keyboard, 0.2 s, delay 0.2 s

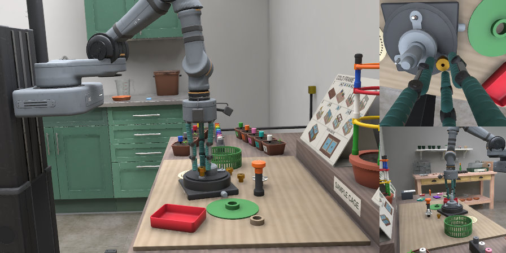R 23 330 1163, 0 100 0, 81 0 -59, 30. Base. Camera 439, -1 18 98, 100 4 0

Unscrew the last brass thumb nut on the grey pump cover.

> w1 e12 x10
